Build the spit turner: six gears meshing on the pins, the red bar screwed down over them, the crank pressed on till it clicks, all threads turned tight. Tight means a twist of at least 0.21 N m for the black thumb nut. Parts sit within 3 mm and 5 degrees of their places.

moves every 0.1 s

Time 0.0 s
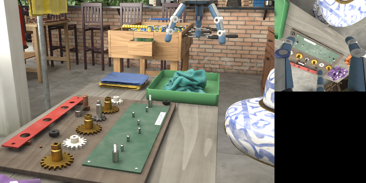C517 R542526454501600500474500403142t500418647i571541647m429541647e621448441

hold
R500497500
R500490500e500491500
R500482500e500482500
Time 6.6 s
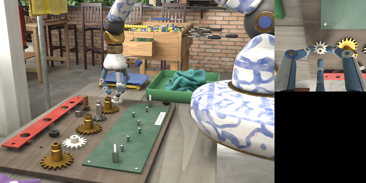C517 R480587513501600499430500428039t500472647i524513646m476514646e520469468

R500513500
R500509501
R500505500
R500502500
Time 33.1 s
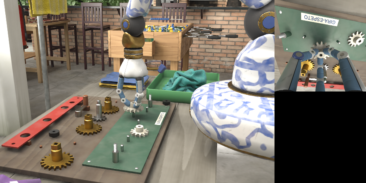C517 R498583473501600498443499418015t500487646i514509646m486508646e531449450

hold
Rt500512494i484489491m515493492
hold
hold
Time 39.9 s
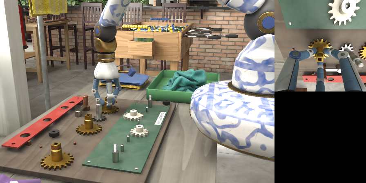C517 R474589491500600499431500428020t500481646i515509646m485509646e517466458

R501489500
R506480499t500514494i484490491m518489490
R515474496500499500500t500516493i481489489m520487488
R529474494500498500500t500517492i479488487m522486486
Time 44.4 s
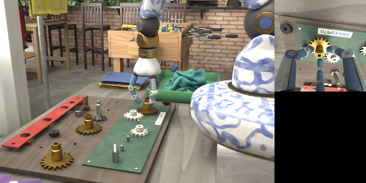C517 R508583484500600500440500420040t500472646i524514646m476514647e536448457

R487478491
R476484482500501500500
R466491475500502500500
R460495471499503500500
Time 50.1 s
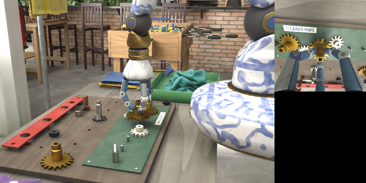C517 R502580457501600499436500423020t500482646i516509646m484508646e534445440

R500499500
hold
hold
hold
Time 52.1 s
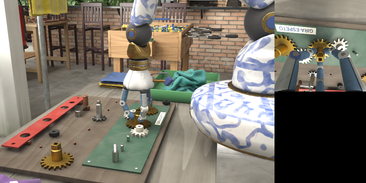C517 R502588457500600500437500423023t500480646i517510646m483509646e528449443

Rt500499500i501501500m499501500
Rt500499500i501501500m499501500
Rt500498500i502501500m498501500
Rt500493500i506504500m493504500
Rm494504500
hold
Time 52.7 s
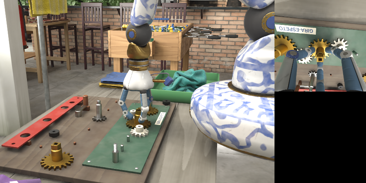C517 R502588457500600500437500423035t500474646i522513646m478512646e528449443

hold
R500496500
R500490500
R500483499
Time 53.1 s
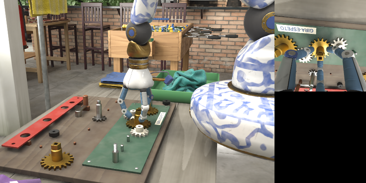C517 R502586457500600500437500423039t500473646i524514646m476514646e530448442

R498477497
R491476490
R481479480
R472485471
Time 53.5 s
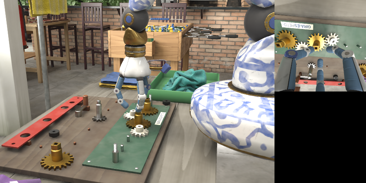C517 R498577453500600500437500422039t500472646i524514646m476514646e535443436

R466490465500501500500
R463494462500502500500
R462496460500503500500e486510474
R462498460499503500500e485512475
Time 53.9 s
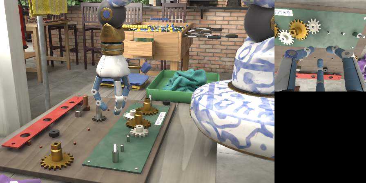C517 R483573436501600500435501424039t500473646i524514646m476514646e531446426

R463500461499502500500
R463501461499502501500
R463501461500502501500
R464502462500502501500
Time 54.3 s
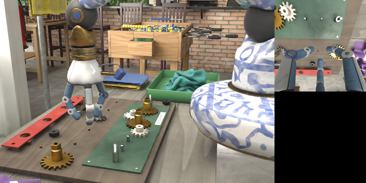C517 R468574419501600500432501427039t500473646i524514646m476514646e524453416

R466504464
R470506469499501501500
R477507476
R485508484
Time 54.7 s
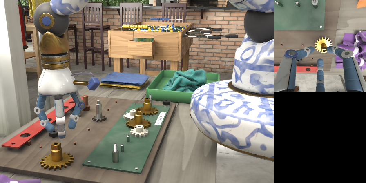C517 R456576406501600500431501428039t500473646i524514646m476514646e518461410

R492508492
R497507498
hold
R501501500500500500500
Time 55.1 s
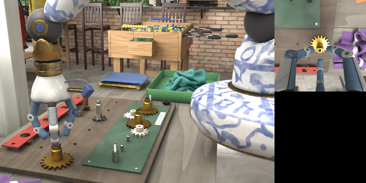C517 R453579404501600499431500428039t500473646i524514646m476514646e516464409

hold
hold
hold
R500503501
R500507501
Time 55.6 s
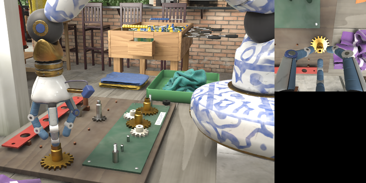C517 R454579404501600499431500428039t500473646i524514646m476514646e516465408

R499513501
R499517501500500499500
R499517500
R500515500
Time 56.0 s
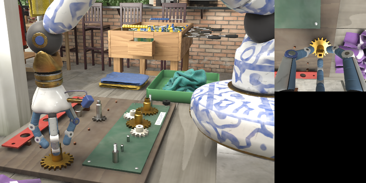C517 R453586404502600499431501428039t500473646i524514646m476514646e513469408

R501511500
R501506500
R500503500
hold
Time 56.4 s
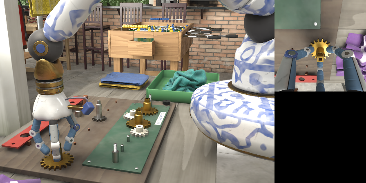C517 R453589404502600499431501428039t500473646i524514646m476514646e512471408

hold
hold
Rt500504500i496497500m504498500
hold
hold
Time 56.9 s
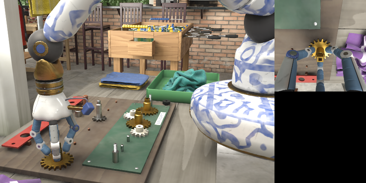C517 R453589404502600499431501428032t500476646i521512646m479512646e512471408

Rt500504500i496498500m504498500
Ri496498500m504498500
Rt500504500i496498500m504498500
Rt500504500i496498500m504498500
Ri496498500m499500500
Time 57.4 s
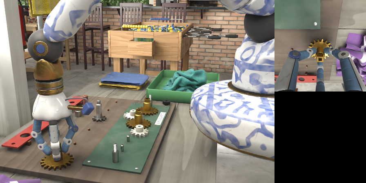C517 R453589404502600499431501428024t500480646i517510647m483510647e512471408

Rt500502499i496497498m504497498
Rt500509496i487492493m514492493
Rt500513494i483490490m518489490
Rt500512494m517490491
R501495500m516491491
R501489500t500512494
R506482504t500513494i482490490m518490490e510486499
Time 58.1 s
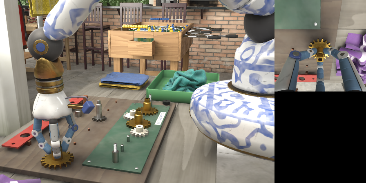C517 R454588404502600499431501428021t500482646i516509646m484509646e512469408

R517478510500501500500t500515493i480489488m520488488
R529479517500503500500t500517491i478488485m522487486
R540485524500504500500i477488485
R547491528500506500500
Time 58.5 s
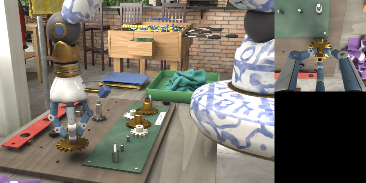C517 R465580411501600499428500430020t500482646i515508646m484509646e520458411

R549495528500508499500i478488486
R548497527500508499500
R546499526500507499500
R540500523500505499500
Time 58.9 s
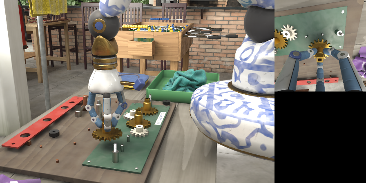C517 R484579423501600499421500438020t500482646i515509646m484509646e529449418

R533500519501503499500
R522500513
R512502507
R506503503
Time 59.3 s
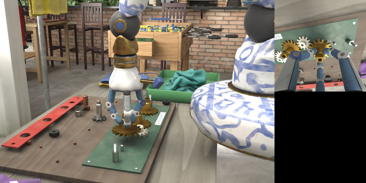C517 R494580429501600499420501440020t500482646i515509646m484509646e532446422

R502501501
hold
hold
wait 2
R501500500
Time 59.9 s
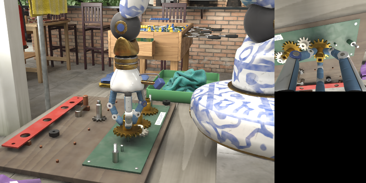C517 R495581429502600500420501440020t500482646i515509646m484509646e532446422

R501502500
R501504500500498501500
R501505499
R501507499501498501500
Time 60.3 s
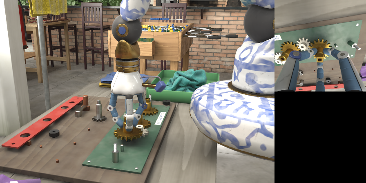C517 R495583429501600500421501439020t500482646i515509646m484509646e530447422

R500508500
R500508500500500500500
R500507500
R500505500
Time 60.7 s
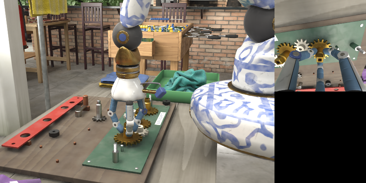C517 R495587429501600500421501438020t500482646i515509646m484509646e527449422

R500503500
R500501500
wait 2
R500500500t500509496i489494494m512493494
Rt500501500i499500500m501500500
Rt500499500i501500500m499500500
Rt500498500i501501500m499501500
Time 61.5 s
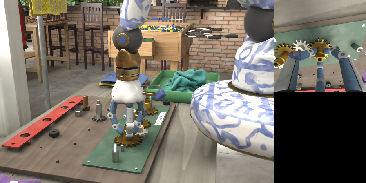C517 R495588429500600500421500439024t500480646i516509646m482510647e526450423

Rt500498499i501501499m499501499
Rt500498500i502501500m498501500
Rt500494500i507504500m495503500
Rt500495501
hold
